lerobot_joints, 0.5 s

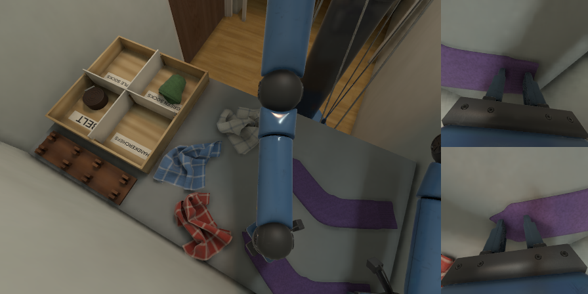R joints -16 41 43 -1 -82 52, 640 -58 15, 3 -2 -100, 58 81 0, 36. L joints 2 44 37 -1 -77 17, 681 239 15, 7 2 -100, -32 95 0, 35. Torso joints 656. Base. Camera 660 -139 731, -33 -17 -93, -36 93 -4
{"right_j1.pos": -16.2, "right_j2.pos": 41.0, "right_j3.pos": 42.6, "right_j4.pos": -1.3, "right_j5.pos": -82.2, "right_j6.pos": 51.8, "right_grip.pos": 38, "left_j1.pos": 1.8, "left_j2.pos": 43.8, "left_j3.pos": 37.2, "left_j4.pos": -1.2, "left_j5.pos": -77.1, "left_j6.pos": 17.3, "left_grip.pos": 38, "t1.pos": 656.3, "forward.pos": 0.0, "left.pos": 0.0, "turn_left.pos": 0.0}

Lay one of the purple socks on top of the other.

{"right_j1.pos": -16.6, "right_j2.pos": 42.6, "right_j3.pos": 39.0, "right_j4.pos": -1.3, "right_j5.pos": -80.3, "right_j6.pos": 52.2, "right_grip.pos": 30, "left_j1.pos": 1.3, "left_j2.pos": 45.2, "left_j3.pos": 33.8, "left_j4.pos": -1.3, "left_j5.pos": -75.1, "left_j6.pos": 17.8, "left_grip.pos": 27, "t1.pos": 656.0, "forward.pos": 0.0, "left.pos": 0.0, "turn_left.pos": 0.0}
